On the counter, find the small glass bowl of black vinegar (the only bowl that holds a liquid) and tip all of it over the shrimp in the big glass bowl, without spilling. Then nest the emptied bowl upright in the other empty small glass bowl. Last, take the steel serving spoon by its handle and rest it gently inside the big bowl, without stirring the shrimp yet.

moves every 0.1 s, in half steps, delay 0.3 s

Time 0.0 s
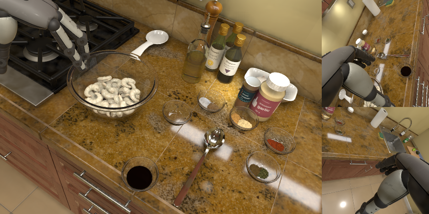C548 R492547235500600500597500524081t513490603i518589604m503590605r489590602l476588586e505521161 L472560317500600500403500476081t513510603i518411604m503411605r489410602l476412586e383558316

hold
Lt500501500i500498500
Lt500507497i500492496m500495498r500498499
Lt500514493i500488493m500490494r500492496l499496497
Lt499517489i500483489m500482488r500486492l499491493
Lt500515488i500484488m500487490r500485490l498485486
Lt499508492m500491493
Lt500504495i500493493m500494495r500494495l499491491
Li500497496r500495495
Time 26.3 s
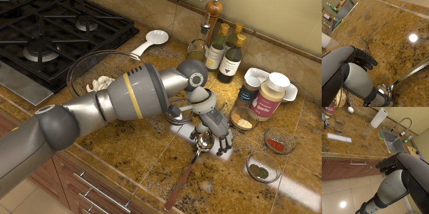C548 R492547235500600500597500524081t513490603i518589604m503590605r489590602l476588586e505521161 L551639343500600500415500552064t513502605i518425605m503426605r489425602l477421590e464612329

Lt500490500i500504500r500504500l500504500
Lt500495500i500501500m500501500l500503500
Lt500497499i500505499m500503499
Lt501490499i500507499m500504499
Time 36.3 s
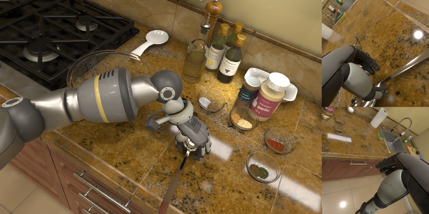C548 R492547235500600500597500524081t513490603i518589604m503590605r489590602l476588586e505521161 L539641339500600500409500541033t513483604i518438605m503438605r489438602l477436592e445614334

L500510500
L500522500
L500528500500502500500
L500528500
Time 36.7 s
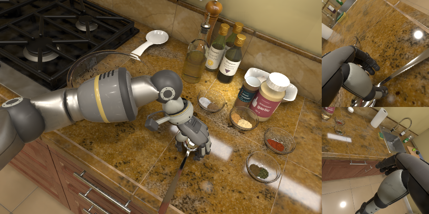C548 R492547235500600500597500524081t513490603i518589604m503590605r489590602l476588586e505521161 L539641339500600500409500541033t513483604i518438605m503438605r489438602l477436592e445614334

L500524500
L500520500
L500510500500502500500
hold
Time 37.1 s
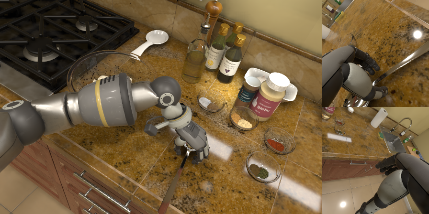C548 R492547235500600500597500524081t513490603i518589604m503590605r489590602l476588586e505521161 L539647339500600500409500542033t513483604i518438605m503438605r489438602l477436592e445616333

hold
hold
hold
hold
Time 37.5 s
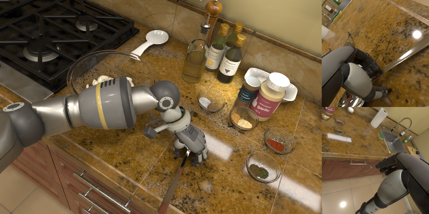C548 R492547235500600500597500524081t513490603i518589604m503590605r489590602l476588586e505521161 L539649339500600500410500543033t513483604i518438605m503438605r489438602l477436592e445617333

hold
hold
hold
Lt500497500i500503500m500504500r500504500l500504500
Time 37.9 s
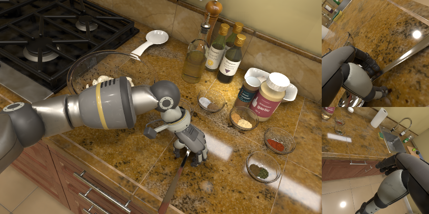C548 R492547235500600500597500524081t513490603i518589604m503590605r489590602l476588586e505521161 L539649339500600500410500543033t513483604i518438605m503438605r489438602l477436592e445617333

Lt500495500i500504500m500505500r500505500l500505500
Li500505500m500505500l500505500
Lt500496500i500505500m500505500r500505500l500505500
Lt500497500i500504500m500505500r500505500l500499500
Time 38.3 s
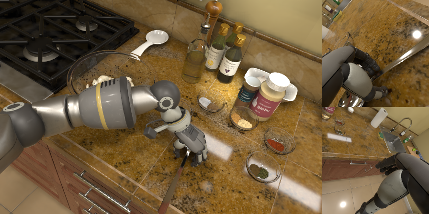C548 R492547235500600500597500524081t513490603i518589604m503590605r489590602l476588586e505521161 L539649339500600500410500543032t513483604i518438605m503439605r489438602l477436592e445617333

Lt500497500i500505500m500505500
Lt500496500i500505500m500505500r500505500
Li500505500m500505500r500505500
Lt500496500i500505500m500505500r500505500
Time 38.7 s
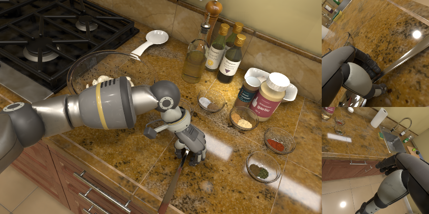C548 R492547235500600500597500524081t513490603i518589604m503590605r489590602l476588586e505521161 L539649339500600500410500543021t513478604i518444605m503446605r489445602l477441592e445617333

Lt500496500i500505500m500505500r500505500
Lt500496500i500506500m500505500r500505500
Lt500496500i500506500m500505500r500505500
Lt500496500i500506500r500505500
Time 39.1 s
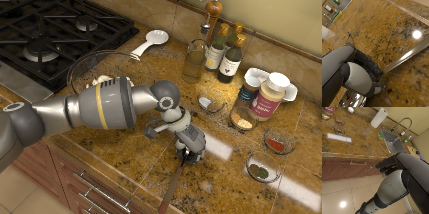C548 R492547235500600500597500524081t513490603i518589604m503590605r489590602l476588586e505521161 L539649339500600500410500543011t513474604i518449605m503452605r489450602l477439592e445617333

Lt499496500i500505499r500503500
Lt499496500
Lt500496500
Lt500496498i500503499m500501499r500503500
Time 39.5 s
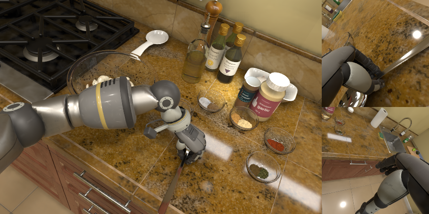C548 R492547235500600500597500524081t513490603i518589604m503590605r489590602l476588586e505521161 L539649339500600500410500543001t513470604i518454606m503457605r489456602l477439592e445617333

Lt501490496i499507498m500503499r500505500
Lt502484493i499510496m500505498l500501500
L500496500t502484493i499511495
L500484500r500501499
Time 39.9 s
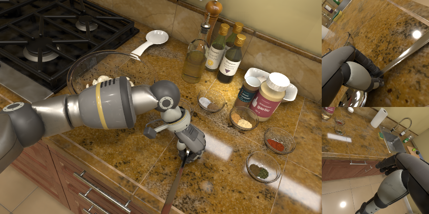C548 R492547235500600500597500524081t513490603i518589604m503590605r489590602l476588586e505521161 L539649339500600500410500543000t513468605i518457605m503458605r489458602l477439592e445617333

L500468500r501503498l500501500
L500454500i497509496
L499444503t502488496i497508497
L497434503t502486494i497509496l500501500
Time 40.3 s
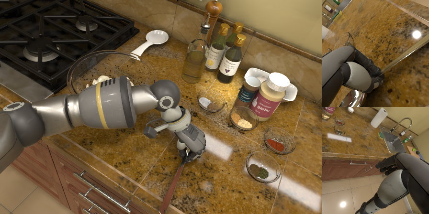C548 R492547235500600500597500524081t513490603i518589604m503590605r489590602l476588586e505521161 L539648339500600500410500543000t513465603i520460605m503461604r489461603l477440592e445616333

L495428504i498511495r500501500
L490426508t502485494i497513494m501504498
L488424512l500501500e504468509
L484426513i495510495
